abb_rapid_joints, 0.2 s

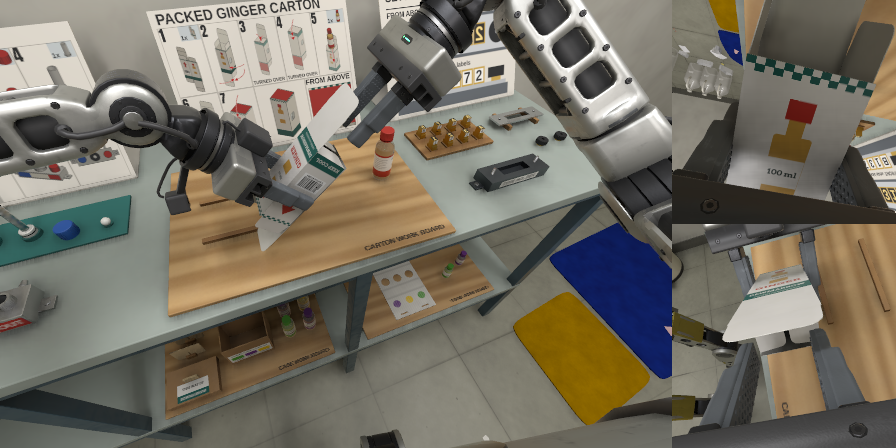R joints 62 35 -39 97 -77 94 -43, 442 -85 239, -11 70 -71, 99 16 0, 39. L joints 86 41 -92 110 -83 43 163, 431 -6 155, 11 -70 -70, 99 16 0, 55. Torso joints 444. Base. Head -9 51. Camera 115 -12 451, 62 -10 -78, -16 -99 0
T_ROB_R: MoveAbsJ [61.7,35.4,-38.5,96.9,-77.3,93.8,-42.8], vmax, fine, tool0;
T_ROB_R: g_MoveTo 38.5;
T_ROB_L: MoveAbsJ [85.7,41.0,-91.5,110.1,-82.6,43.0,163.1], vmax, fine, tool0;
T_ROB_L: g_MoveTo 55.1;
Set_torso [443.7];
Set_base [0.0,0.0,0.0];
Set_head [-9.0,50.9];

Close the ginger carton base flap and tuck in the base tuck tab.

T_ROB_R: MoveAbsJ [65.9,36.6,-36.7,93.9,-73.8,98.0,-42.8], vmax, fine, tool0;
T_ROB_R: g_MoveTo 45.5;
T_ROB_L: g_MoveTo 45.1;
Set_base [-0.1,0.0,0.0];
Set_head [-8.9,50.8];
